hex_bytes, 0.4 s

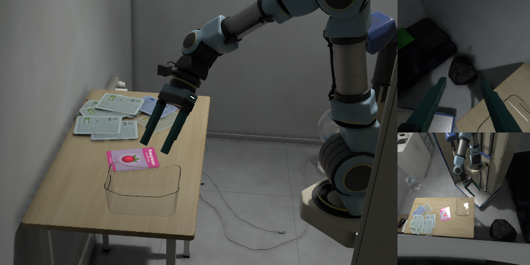R -72 682 1130, -39 75 -53, -70 13 71, 61. Camera 965, 2 50 87, 100 -4 0

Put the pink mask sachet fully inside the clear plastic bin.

599C207916B07A592558F
